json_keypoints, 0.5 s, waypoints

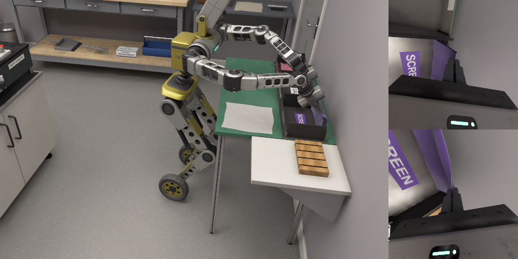R 707 -232 134, 65 14 -75, 73 16 66, 2. L 663 -37 134, 64 14 -75, 73 16 66, 3. Base. Camera 590 -1752 1002, -26 77 -58, 94 34 4
{"right": {"points": [628.6, -248.9, 223.9, 698.4, -234.1, 126.8, 714.7, -230.5, 141.6]}, "left": {"points": [585.7, -53.9, 224.5, 671.3, -34.8, 141.9, 654.6, -38.5, 126.8]}, "base": [0.0, 0.0, 0.000]}

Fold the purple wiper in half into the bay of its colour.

{"right": {"points": [599.9, -253.9, 185.1, 662.6, -240.0, 83.2, 678.2, -236.6, 95.3]}, "left": {"points": [557.4, -58.9, 184.7, 638.2, -41.1, 96.8, 617.9, -45.6, 81.1]}, "base": [-0.1, 0.0, 0.000]}
